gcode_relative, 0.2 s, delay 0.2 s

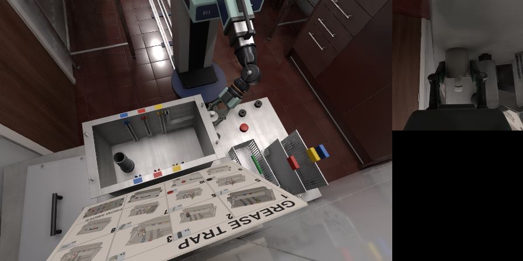R 589 -187 34, 27 -72 -64, 94 34 0, 51. Camera 931 -418 767, -38 19 -91, 32 95 6

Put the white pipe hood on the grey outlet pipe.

G91 G1 X-0.2 Y-0.2 Z11.1 A0.0 B0.0 C0.0 S41.1
